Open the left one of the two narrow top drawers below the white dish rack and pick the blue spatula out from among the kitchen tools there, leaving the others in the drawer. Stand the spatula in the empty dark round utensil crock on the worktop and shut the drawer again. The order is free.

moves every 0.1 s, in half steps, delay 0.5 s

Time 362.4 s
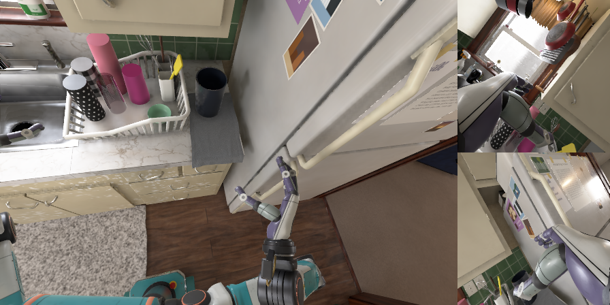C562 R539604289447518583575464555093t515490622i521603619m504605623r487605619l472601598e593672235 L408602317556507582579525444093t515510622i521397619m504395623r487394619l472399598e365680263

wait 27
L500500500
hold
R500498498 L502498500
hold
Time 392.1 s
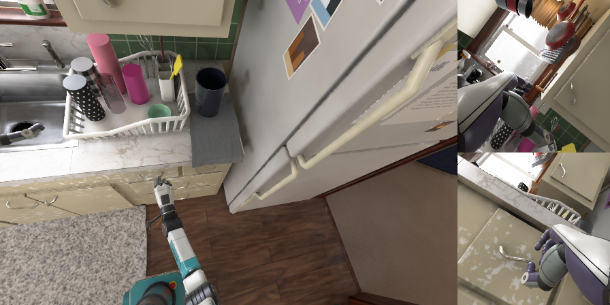C562 R461739324464557574489419557013t517525604i517570605m506536586r491531579l481532570e517694214 L408602317556507582579525444093t515510622i521397619m504395623r487394619l472399598e365667222

hold
hold
hold
hold
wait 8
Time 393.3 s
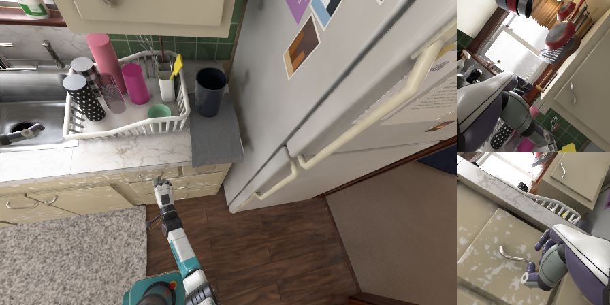C562 R461739324464557574489419557013t517525604i517570605m506536586r491531579l481532570e517694214 L408602317556507582579525444093t515510622i521397619m504395623r487394619l472399598e365667222

hold
hold
hold
hold
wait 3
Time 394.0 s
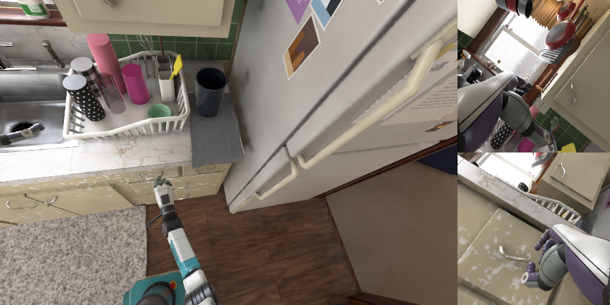C562 R461739324464557574489419557013t517525604i517570605m506536586r491531579l481532570e517694214 L408602317556507582579525444093t515510622i521397619m504395623r487394619l472399598e365667222

hold
hold
hold
hold
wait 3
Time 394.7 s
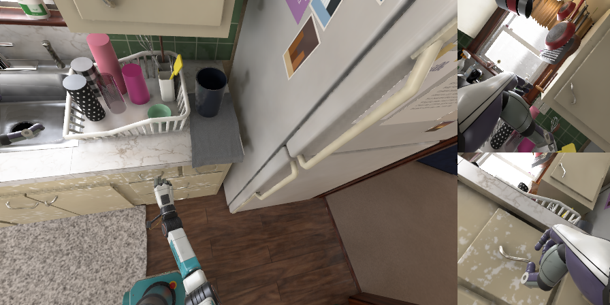C562 R461739324464557574489419557013t517525604i517570605m506536586r491531579l481532570e517694214 L408602317556507582579525444093t515510622i521397619m504395623r487394619l472399598e365667222

hold
hold
hold
hold
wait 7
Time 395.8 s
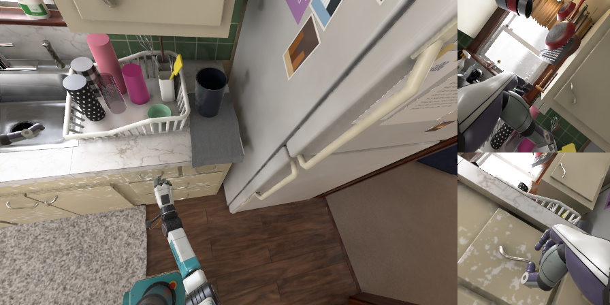C562 R461739324464557574489419557013t517525604i517570605m506536586r491531579l481532570e517694214 L408602317556507582579525444093t515510622i521397619m504395623r487394619l472399598e365667222

hold
hold
hold
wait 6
R495510514
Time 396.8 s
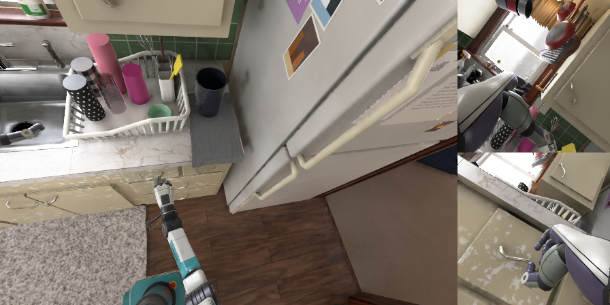C562 R461739324464557574489419557013t517525604i517570605m506536586r491531579l481532570e517694214 L408602317556507582579525444093t515510622i521397619m504395623r487394619l472399598e365667222

R490522529
R486528535
R486528535
R490522527 L500498498
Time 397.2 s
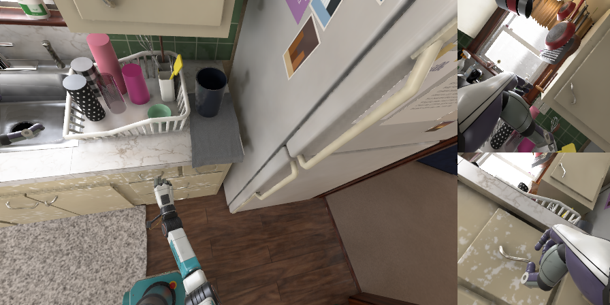C562 R461739324464557574489419557013t517525604i517570605m506536586r491531579l481532570e517694214 L408602317556507582579525444093t515510622i521397619m504395623r487394619l472399598e365667222

R493514518500500498500
hold
hold
hold
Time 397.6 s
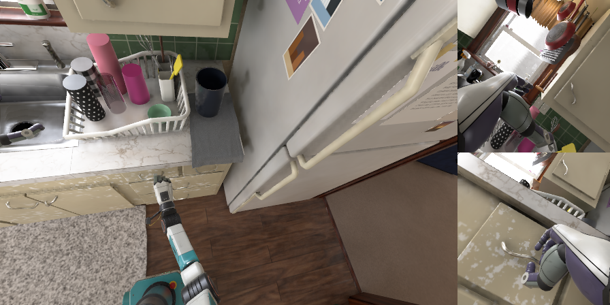C562 R458744330464557574489419557013t517525604i517570605m506536586r491531579l481532570e512692225 L408602317556507582579525444093t515510622i521397619m504395623r487394619l472399598e365667222

R500500500t500502500i500498500
Rt500505500i500495500
Ri501495500
Ri501495499
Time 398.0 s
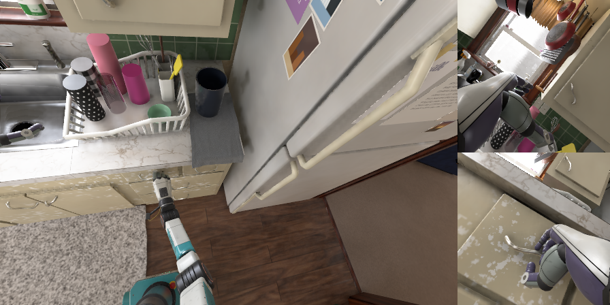C562 R457747333464557574489419557013t517525604i517570605m506536586r491531579l481532570e509691229 L408602317556507582579525444093t515510622i521397619m504395623r487394619l472399598e365667222

Rt500502500i501495499
Ri500495499
Rt500502500i500495499
Rt500503500i500495499
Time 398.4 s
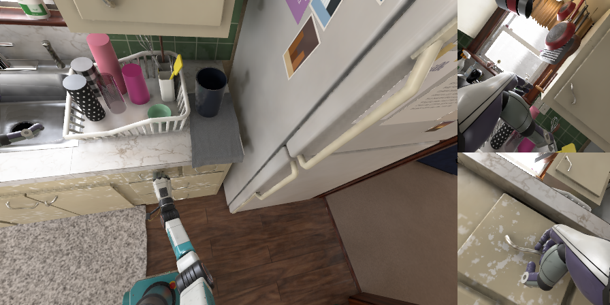C562 R457747333464557574489419557009t517528604i518567605m506536586r491531579l481532570e509691229 L408602317556507582579525444093t515510622i521397619m504395623r487394619l472399598e365667222

Rt500504500i501495499
Rt500504500i500501500
Rt500504500i500501500
hold
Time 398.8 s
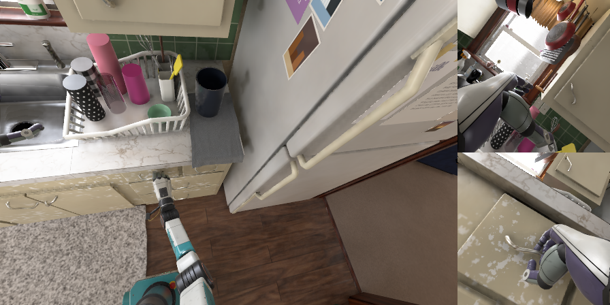C562 R457747333465557574489419557003t517531604i518561604m506536586r491531579l481532570e509691229 L408602317556507582579525444093t515510622i521397619m504395623r487394619l472399598e365667222

Rt500503500
Rt500503500
hold
Rt502507495i502491495m500499498r500500497l501500499
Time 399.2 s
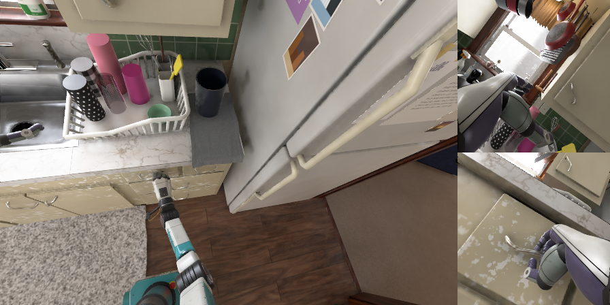C562 R457747333464557574489419557000t517535604i519560604m506537586r491531579l481532570e509691229 L408602317556507582579525444093t515510622i521397619m504395623r487394619l472399598e365667222

Rt503516488i504482488m500498496r500499496l502499496
Rt504522481i506477481m500498496r500499496
R500498496t503521483m500498496r500499496l502499496
R503498486t503523483m500498496r500499496l502499496
R506498472t503522483i505479482m500499496r500499496l501499496
R509498455m500499496r500499496l501499496
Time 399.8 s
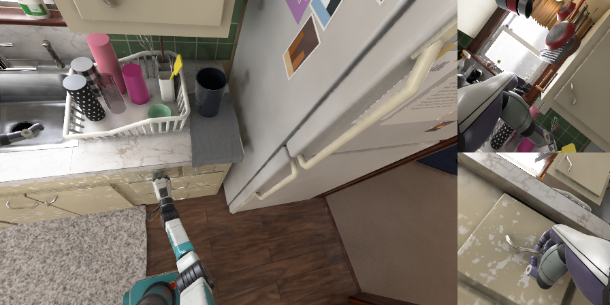C562 R457747333465557574489419557000t518539604i519558604m506536585r491531577l482532569e509691230 L408602317556507582579525444093t515510622i521397619m504395623r487394619l472399598e365667222

R511498441502498502500m500499496r500499496l501499496
R514498425504496502500m500499496r500499496l501500497
R517498411506494502500m500499496r500499496
R520498401508490502500i505478481m500499496r500499496l500501499
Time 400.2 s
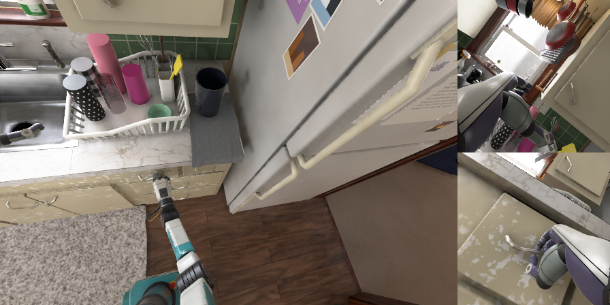C562 R457747332465557574489419557000t518540604i519558603m507534581r492530573l483531564e510691229 L408602317556507582579525444093t515510622i521397619m504395623r487394619l472399598e365667222

R520498395510488503500m500499496r500500496l500501499
R520498393512486503500
R520498393514486503500m500500497r500500497l500501499
R520498391514486503500
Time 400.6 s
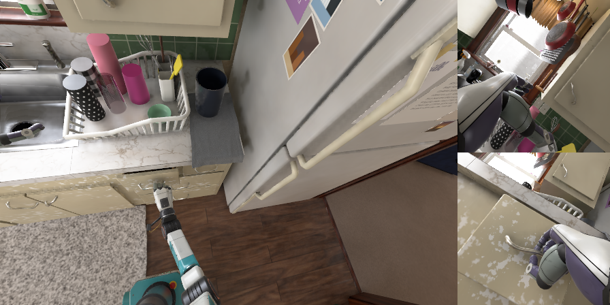C562 R459747320463556574488418556000t518540604i519558604m507533576r492529569l484530560e515694218 L408602317557507582579525444093t515510622i521397619m504395623r487394619l472399598e365667222

R520498391514484503500
R520498391514484505500i506478480r500501498
R520498393512484505500
R520498393512486503500
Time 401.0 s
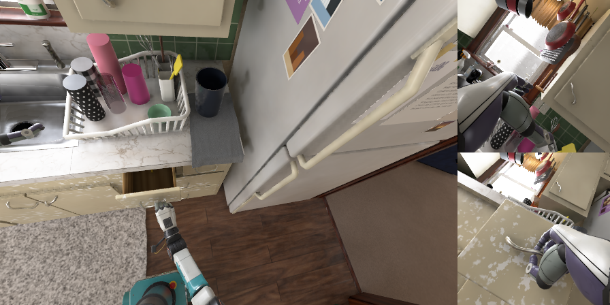C562 R463747298456550574485414549000t518540604i519558604m507532572r492528566l483531558e525694203 L408602317557507582579525444093t515510622i521397619m504395623r487394619l472399598e365667222

R520498393510488503500e532482466
R518498401508490502500
R515496413506492502500
R514496425504494502500
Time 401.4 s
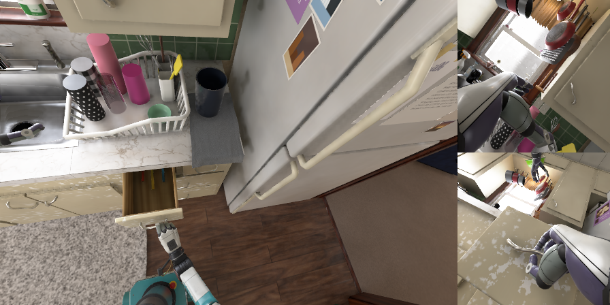C562 R468747274446541573483409538000t518541603i519558604m507532570r492529565l483531557e536691191 L408602317556507582579525444093t515510622i521397619m504395623r487394619l472399598e365667222

R513500439t505524479i505481483r500500498
R509504455
R506504470
R505502480t506524478i505481482
